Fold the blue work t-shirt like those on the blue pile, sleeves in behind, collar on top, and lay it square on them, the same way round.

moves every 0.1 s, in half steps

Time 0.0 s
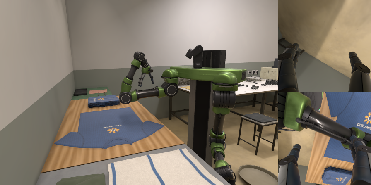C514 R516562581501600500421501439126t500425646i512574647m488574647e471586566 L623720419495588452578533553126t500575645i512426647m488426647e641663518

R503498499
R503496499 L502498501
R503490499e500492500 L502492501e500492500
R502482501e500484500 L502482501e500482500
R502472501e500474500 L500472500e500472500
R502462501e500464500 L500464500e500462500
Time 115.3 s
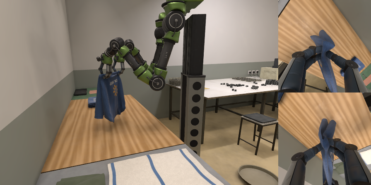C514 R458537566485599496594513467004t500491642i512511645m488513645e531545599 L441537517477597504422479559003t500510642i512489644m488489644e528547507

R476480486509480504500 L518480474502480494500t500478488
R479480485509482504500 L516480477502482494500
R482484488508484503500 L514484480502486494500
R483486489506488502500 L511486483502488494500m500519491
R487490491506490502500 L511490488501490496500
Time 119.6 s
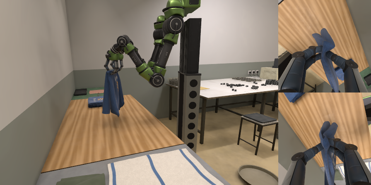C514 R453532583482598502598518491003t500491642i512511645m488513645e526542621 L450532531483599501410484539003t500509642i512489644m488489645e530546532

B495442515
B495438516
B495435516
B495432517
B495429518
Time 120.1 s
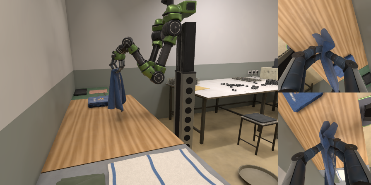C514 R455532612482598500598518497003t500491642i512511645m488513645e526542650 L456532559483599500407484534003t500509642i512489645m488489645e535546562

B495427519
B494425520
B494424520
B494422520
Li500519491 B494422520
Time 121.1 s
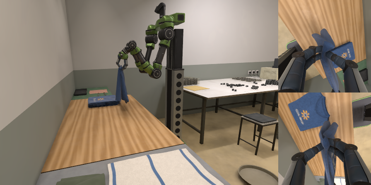C514 R453532670482598498598518510003t500492642i512511645m488513646e517542721 L461532618483599498404484521003t500509642i512489645m488489645e539546635

B494427519
B494429518
B495431517
B495434517
B495438516
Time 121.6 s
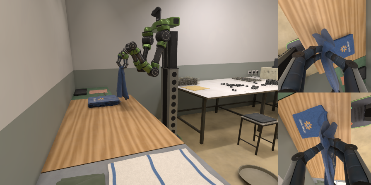C514 R450532699483598497597518516003t500492642i512511645m488513646e510542753 L460532647483599497402484514003t500509642i512489645m488489645e537546669

B495442515
B496446514
Rt500521488 B496450513
B496455512
B497459511
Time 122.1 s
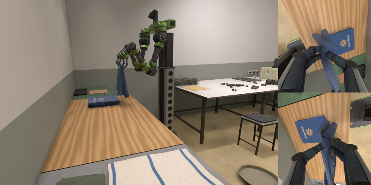C514 R445532720483598496596518521003t500492641i512511645m488513646e503542777 L459532669483599496402484510003t500509642i512489645m488489645e535546694

B497464509
B497470508
B498476506
B499481505
B499486503
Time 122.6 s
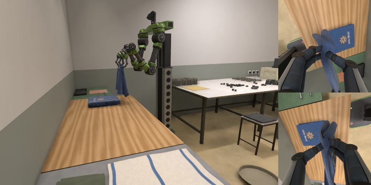C514 R443532732483598495595518524003t500492641i512511645m488513646e499542790 L457532681484599495402484507003t500509642i512489645m488489645e533546708

B499492502
hold
hold
hold
hold
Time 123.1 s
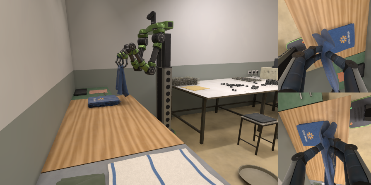C514 R443532732483598495595518524003t500492641i512511645m488513646e499542792 L457532682483599496402484507003t500509642i512489645m488489645e533546710

hold
hold
hold
hold
hold
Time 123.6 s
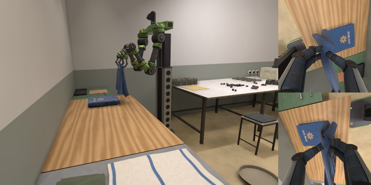C514 R442532732483598495595518524003t500492641i512511645m488513646e499542792 L457532682484599495402484507003t500509642i512489645m488489645e533546710

hold
hold
hold
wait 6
R503498502 L504498505
R505500503 L504500508
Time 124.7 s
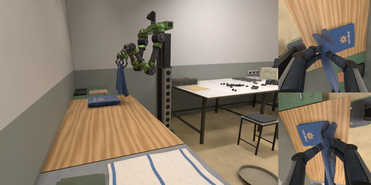C514 R443532732483598495595518524003t500492641i512511645m488513646e499542792 L457532682483599495402484507003t500509642i512489645m488489645e533546710

R508504506500498500500 L508504510
R513508509 L512508511
R518514512 L518514512
R521518515 L521518515
R525526517 L525526517
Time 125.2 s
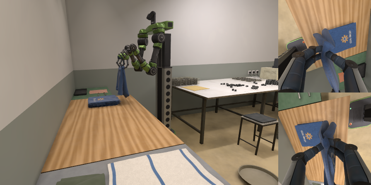C514 R445535734483598495595518525003t500492641i512511645m488513646e501543794 L460535684484599495402484507003t500509642i512489645m488489645e536547712

R525530520 L526530518
R524536519 L524536519
R522540517498500499500 L522538517
R519544515 L519542515
R516546516499500497500 L517546514498500499500
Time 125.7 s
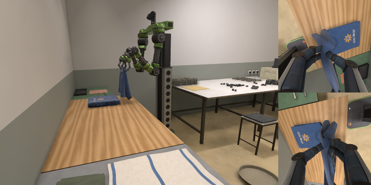C514 R449542737483598495595517525003t500492641i512511645m488513646e505547802 L464542687483599495402484507003t500509642i512489645m488489645e546550717

R511546512 L513548513499500497500
R508546510502500497500 L508546510
R498544503 L498542503
R488540499502500497500 L487540498501500498500m500520491
R473534494 L473534494502500497500
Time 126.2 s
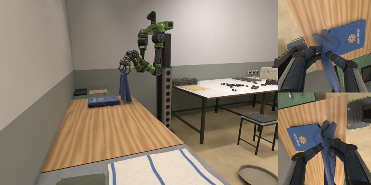C514 R450552738486599496596515525003t500492641i512511645m488513646e508548807 L464552688485599496401486507003t500509642i512489645m488489645e552551720

R462526491499500497500 L464528490
R456518489499500497500 L459518489501498496500
R456512489501500496500 L456512489
R455506488501500496500 L455506488501500496500
R455504488501500496500 L453504487501500496500
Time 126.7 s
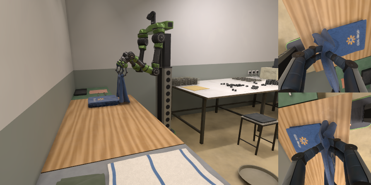C514 R440556735489599497596512525003t500492641i512511645m488513646e504547804 L455556685489599497401489506003t500509642i512489645m488489645e546550718

R453502487501500496500 L453502487502500494500
R453504487502498494500 L453502487
R453504487 L453502487501500496500
R453504487501500496500 L453504487501500496500
R454506490501500496500 L455506488501500496500
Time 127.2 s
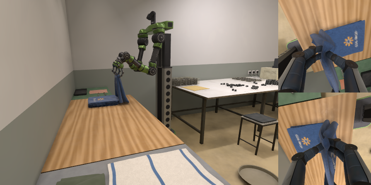C514 R431557732493600497597508525003t500492641i512512645m488513646e498545799 L445557682493600498400493506003t500509642i512489645m488489645e536548713

R455506488501500496500 L455506488501500496500
R455508488502500497500 L455506488501500496500
R455508488502500497500 L456508487501500496500
R455510488502500497500 L456510487501500496500
R458510491501500496500 L459510489502500497500
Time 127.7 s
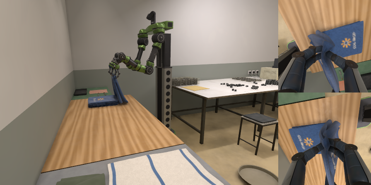C514 R421560729496600499597504525003t500492641i512512645m488513646e491541794 L436560679496600498400496506003t500509642i512489645m488489645e527544710

R473508494 L471506492
hold
hold
R501498503
L503498502
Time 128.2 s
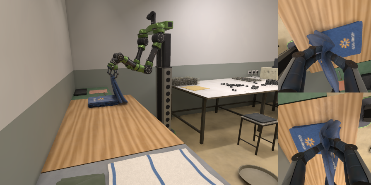C514 R418561728497600499597503525003t500492641i512512645m488513646e489540793 L433560678497600499400497506003t500509642i512489645m488489645e524543709

R501498503
hold
hold
hold
hold
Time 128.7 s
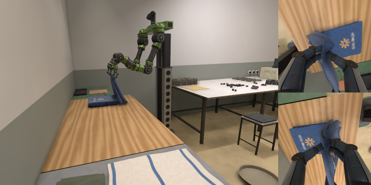C514 R418561728497600499597503525003t500492641i512512645m488513646e489540793 L433560678497600499400497506003t500509642i512489645m488489645e524543709

hold
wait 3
R498500499 L498500499498498499500
R495500497 L497500498
R488502497501498498500 L488502497499498497500
R479504495 L480506494
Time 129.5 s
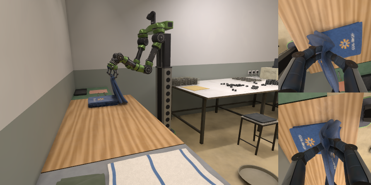C514 R417561728497600499597503525003t500492641i512512645m488513646e488539792 L432561678497600499400497506003t500509642i512489645m488489645e523543708

R468508493501500496500 L470510491502500497500
R461512490501500496500 L462512488501500496500
R457516488502500494500 L456514489502500494500
R455518488 L455518488
R455522488501500496500 L455520488501500496500
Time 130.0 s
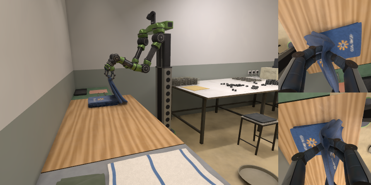C514 R409564726501600501597499525003t500492641i512512645m488513646e483536789 L424564676501600500400501506003t500509642i512489645m488489645e516539706

R456524489501500496500 L457524488501500496500
R458526491501500496500 L457526488
R458528491 L459530489502500497500
R459530489501500498500 L459530489502500497500
R461532490501500496500 L461532490
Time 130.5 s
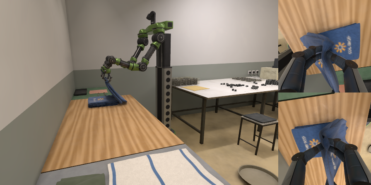C514 R401569723504600501597496525003t500492641i512512645m488513646e476531786 L416569673504600501400504506003t500509642i512489645m488489645e508534703

R462534491 L464534490501500496500
R462534491501500496500 L464534490501500496500
R465534491501500496500 L465534491501500496500
R467532492501500496500 L467532492501500496500
R471530492501500496500 L471528492501500496500
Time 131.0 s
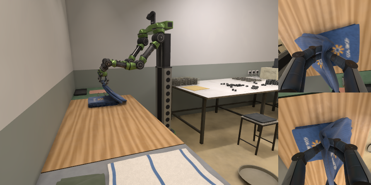C514 R392577720508600502596492525003t500492641i512512645m488513646e469524782 L407578670508600502401508506003t500509642i512489645m488489645e501527700

R476524496 L477522494
R485516497501500498500 L485516497501500498500
R491510499501500498500 L493510500
L497504501
hold
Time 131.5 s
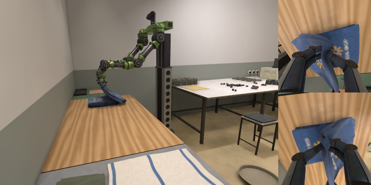C514 R389581719510599503596489525003t500492641i512512645m488513646e465519779 L404581669510599503401510506003t500509642i512489645m488489645e497523699

hold
R502498504
hold
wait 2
R505498503 L505496503 B502500500
R509498504 L509496504 B503500500
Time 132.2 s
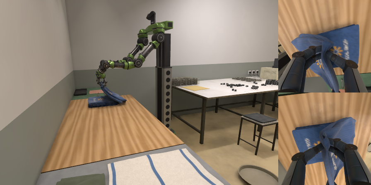C514 R388581719510599503596489525003t500492641i512512645m488513646e465519779 L403581669510599503401510506003t500509642i512489645m488489645e496523699

R513498506 L513498506 B505500500
R517498507 L517500507 B507500500
R520498509 L522498507 B509500500
R525498510 L523498509 B511499500
R528498512 L526498511 B512499500
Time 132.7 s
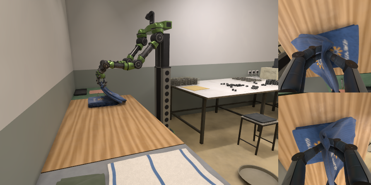C514 R388581719510599503596490525003t500492641i512512645m488513646e464522780 L403581669510599503401509506003t500509642i512489645m488489645e496526699

R530496513 L530496513 B513499500
R533500515 L534498514 B514500500
R536498515 L537498513 B515500500
R539500514 L539500514 B516499499
R540498513 L539500514 B516499499
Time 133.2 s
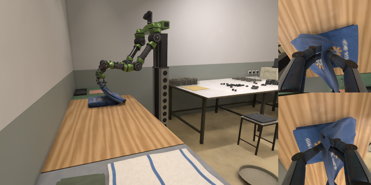C514 R387581719510599503596490525003t500492641i512512645m488513646e463528781 L402582669510600503401509506003t500509642i512489645m488489645e495532699

R540498515 L540498515 B517499500
R541498518 L542498517 B517500500
R542498517 L543498515 B518499500
R542500517 L540498515 B517499500
R540500515 L540498515 B517499500
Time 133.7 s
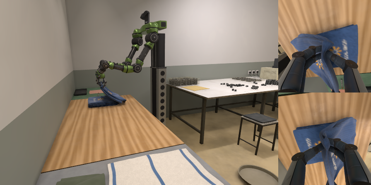C514 R387581719510599503596490525003t500492641i512512645m488513646e460534782 L402582669510600503401509506003t500509642i512489645m488489645e494537699

R538498516 L539498514 B516500500
R539498514 L539498514 B516500500
R537498513 L535498512 B514499500
R533498513 L533498513 B513499499
R530498513 L531498511 B512499499
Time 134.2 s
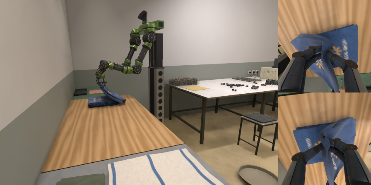C514 R387581719510599503596490524003t500492641i512512645m488513646e459538783 L402582669510599503401510506003t500509642i512489645m488489645e493541699

R528498512 L528496512 B511500500
R523498509 L525498510 B509500500
R520498506 L520498506 B507500500
R515498506 L515498506 B506500500
R513498506 L513498506
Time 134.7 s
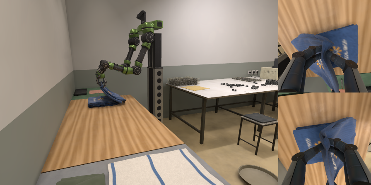C514 R387581719510599503596490524003t500492641i512512645m488513646e457540784 L402581669510599503401510506003t500509642i512489645m488489645e493543699

B502500500
hold
R505498503 L505496503 B501500500
R505498503 L506498502 B502500500
R508498503 L508498503 B503500500
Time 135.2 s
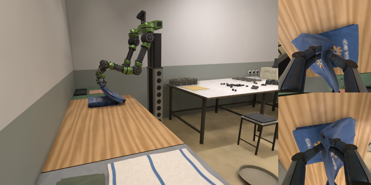C514 R388581719510599503596489524003t500492641i512512645m488513646e457540784 L403581669510599503401510506003t500509642i512489645m488489645e493543699

R509500504 L508498503 B504499500
R511500505 L511498505 B505499500
R514498507 L514498507 B506500500
R516498509 L517498507 B507500500
R519498508 L520500506 B507500500
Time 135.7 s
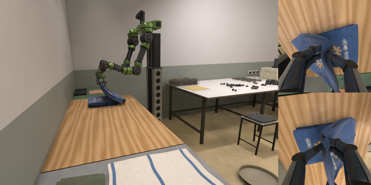C514 R387581719510599503596489524003t500492641i512512645m488513646e456541784 L402581669510599503401510506003t500509642i512489645m488489645e492544699

R519498508 L520498506 B508500500
R520498509 L520498509 B509500500
R523498509 L523498509 B510499500
R523498509 L523500509 B510499500
R525498510 L525498510 B510500499
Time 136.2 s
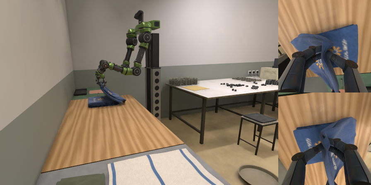C514 R387581719510599503596489524003t500492641i512512645m488513646e455543785 L402582669510599503401510506003t500509642i512489645m488489645e492546699

R526500511 L526496511 B510500499
R526498511 L529498510 B511499500
R526498511 L528498509 B511499500
R526498511 L526500511 B511500500
R528500512 L526500511 B511500500
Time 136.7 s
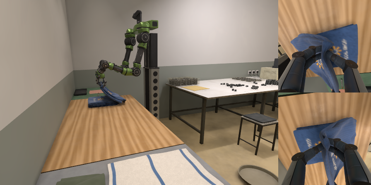C514 R387581720510599503596490524003t500492641i512512645m488513646e453545786 L402581669510599503401510507003t500509642i512489645m488489645e491547699

R529498510 L528498509 B512499500
R529498510 L528498509 B512499500
R526500511 L526498511 B511500500
R525498510 L526498511 B510500500
R525500510 L526498511 B510500500
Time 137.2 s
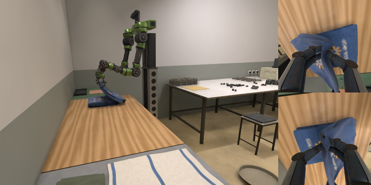C514 R387581719510599503596490524003t500492641i512512645m488513646e451546787 L402582669510599503401510507003t500509642i512489645m488489645e490549699

R525498510 L525498510 B510499500
R524498511 L523498509 B509500500
R520498509 L522500507 B509500500
R520498509 L520498509 B508500500
R520500506 L517498507 B507499499
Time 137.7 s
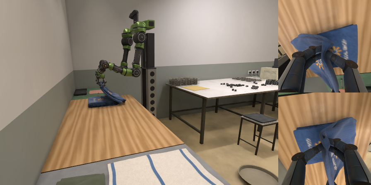C514 R387581719510599503596489524003t500492641i512512645m488513646e449547788 L402581669510599503401510507003t500509642i512489645m488489645e490549699

R517500507 L517498507 B506499499
R514498507 L515498506 B506500500
R513498506 L513498506 B505500500
R509498504 L509498504 B503500500
R508498503 L508498503 B502500500
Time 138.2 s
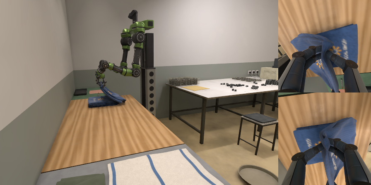C514 R387581720510599503596489524003t500492641i512512645m488513646e448548788 L401582670510599503401510507003t500509642i512489645m488489645e490550699

R507498505 L508498503 B502500500
hold
hold
hold
hold
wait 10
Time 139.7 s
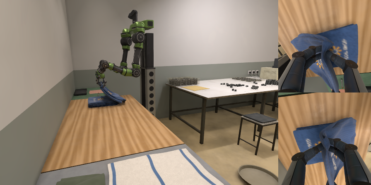C514 R387581720510599503596489524003t500492641i512512645m488513646e448548789 L402582669510599503401510507003t500509642i512489645m488489645e490550699

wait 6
Re498508496 Le494508498
R502496501e496514495 L502496501e492516497
Re493524493 Le491524496
Re492528490 Le487530494
Re491534489 Le485534494
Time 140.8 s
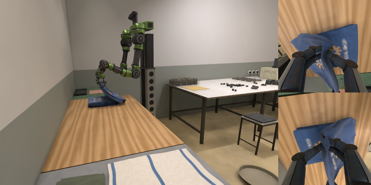C514 R387581720510599503596489524003t500492641i512512645m488513646e447551788 L402581669510599503401510507003t500509642i512489645m488489645e489553699

Re489538488 Le481540492
Re489542485 Le480544491
Re487546484 Le478548490
Re485546480 Le475548490
Re485546480 Le474548489
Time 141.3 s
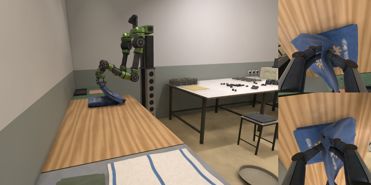C514 R387581720510599503596489524003t500492641i512512645m488513646e445560785 L402581669510599503401509507003t500509642i512489645m488489645e485562697

Re485546480 Le472548488
Re483546479 Le472548488
Re481546478 Le470548487
Re481544478 Le470546487
R501498503e483540479 Le470540487
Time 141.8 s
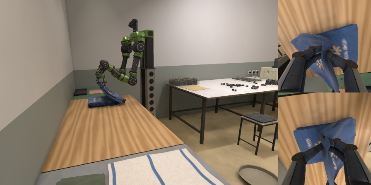C514 R387581720510599503596490524003t500492641i512512645m488513646e442569781 L402581669510600503401509507003t500509642i512489645m488489645e480572695

Re485534480 Le474534489
R501500503e487528484 L501500503e478528490
Re490522486 Le481522492
hold
Re495510494 L503500502e491510496
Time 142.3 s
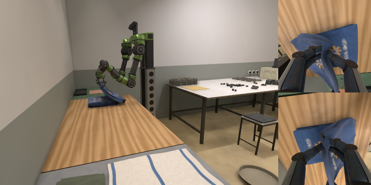C514 R387581720510599503596489524003t500492641i512512645m488513646e440575778 L402581670510599503401510507003t500509642i512489645m488489645e476578693

hold
hold
hold
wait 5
R500502500500498500500 L500500500
R498504499 L497500501501498498500
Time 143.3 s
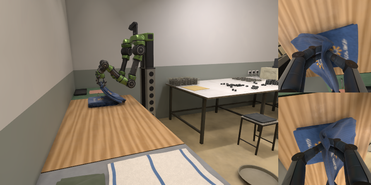C514 R387581720510599503596489524003t500492641i512512645m488513646e440576777 L402582670510599503401510507003t500509642i512489645m488489645e475579693

R494508498499498497500 L491504499
R488510499 L487508498501498496500
R481514496502500494500 L482514495501500496500
R476518496502500494500 L477518494502500494500
R471524492504500491500 L472524491503500492500
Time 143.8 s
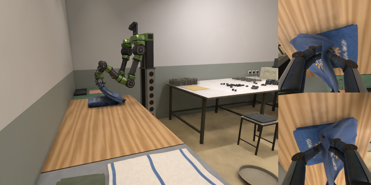C514 R384584719513599504596486525003t500492641i512512645m488513646e438575777 L399584669513599504401512506003t500509642i512489645m488489645e473578692

R468528490502500489500 L468528490502500489500
R464530490503500488500 L464530490503500488500
R464532490503500488500 L464532490503500488500
R464534490503500488500 L464532490503500488500
R464534490503500488500 L465534491503500488500
